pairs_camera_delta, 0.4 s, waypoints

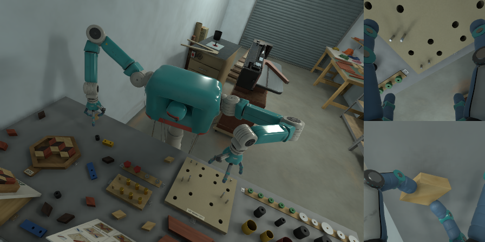R -564 -32 1155, -21 72 66, -95 1 -32, 27, tips 0 -21 111, 92 0 112, 0 20 111, -92 0 112. L 200 213 819, -19 73 66, -95 -31 7, 126, tips 0 73 123, 73 0 123, 0 -73 123, -73 0 123. Base. Camera 893, 19 -73 -66

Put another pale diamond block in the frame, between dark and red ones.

R: position x=-39 y=+7 z=-91 rotation rx=-5.4 ry=+18.7 rz=+16.8 grip=-15 thumb thumb_x=+0 thumb_y=+7 thumb_z=-4 index index_x=-7 index_y=+0 index_z=+4 middle middle_x=+0 middle_y=-11 middle_z=-5 ring ring_x=+4 ring_y=+0 ring_z=+3 | L: position x=+0 y=+0 z=+0 | base forward=+0 left=+0 turn_left=+0.0
